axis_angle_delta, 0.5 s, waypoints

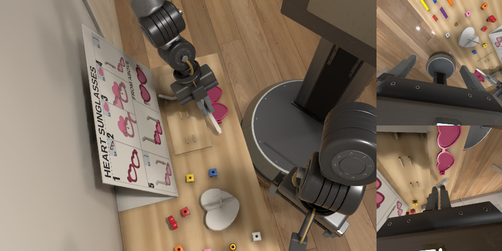R 428 -183 866, 2 44 -90, -92 36 16, 7. L 545 157 1049, 0 0 -100, 0 -100 0, 110. Base. Camera 744 122 1762, -25 -32 -91, -66 75 -8

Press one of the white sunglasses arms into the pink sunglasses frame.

right position: -1.3 3.5 3.3; rotation: -0.91 0.37 -0.16 49.7; gripper: 0.0
left position: 0.0 0.1 0.0; rotation: -0.99 -0.04 -0.10 0.1
base: 0.0 0.0 0.0
